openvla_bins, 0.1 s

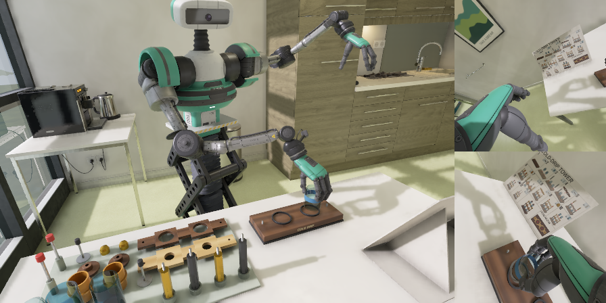R 293 140 855, 5 92 38, 75 22 -62, 47, tips 15 15 124, 21 77 125, 4 78 126, -12 71 122, -27 73 109. L 526 -347 1042, 5 92 38, -61 -28 74, 96, tips 15 12 123, 21 -106 124, 4 -106 125, -13 -107 122, -28 -104 102. Base. Camera 1309, -5 -92 -38

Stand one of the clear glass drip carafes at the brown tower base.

127 129 128 126 129 125 87 128 128 128 128 128 128 128 128 128 128 128 128 128 128 128 128 128 128 128 128 128 255 128 128 128 128 128 128 128 128 128 128 128 128 128 128 128 128 128 128
